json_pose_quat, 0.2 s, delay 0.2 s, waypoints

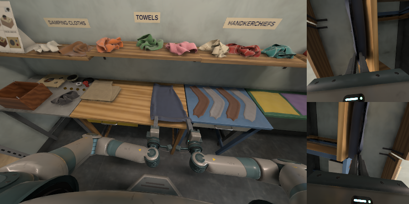R 516 -187 840, 98 0 -22, 22 0 98, 5. L 516 26 840, 97 0 -22, -22 0 -97, 12. Base. Camera 132 7 1433, 67 7 -74, 10 -100 0
{"right": {"position": [0.516, -0.187, 0.840], "rotation": [0.441, 0.552, 0.552, 0.443], "gripper": 0.005}, "left": {"position": [0.516, 0.026, 0.840], "rotation": [0.442, -0.552, 0.554, -0.440], "gripper": 0.012}, "base": [0.000, 0.000, 0.000]}

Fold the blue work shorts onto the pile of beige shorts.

{"right": {"position": [0.550, -0.187, 0.897], "rotation": [0.408, 0.577, 0.579, 0.407], "gripper": 0.000}, "left": {"position": [0.549, 0.026, 0.897], "rotation": [0.434, -0.558, 0.560, -0.432], "gripper": 0.006}, "base": [0.000, 0.000, -0.001]}
